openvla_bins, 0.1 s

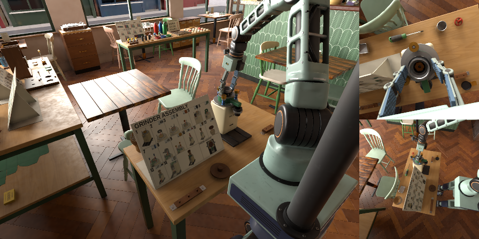R 249 -163 1053, -6 74 67, 82 -35 46, 68. Base. Camera 734, -3 -82 -57

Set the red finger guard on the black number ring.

128 125 125 128 128 128 125 128 128 128
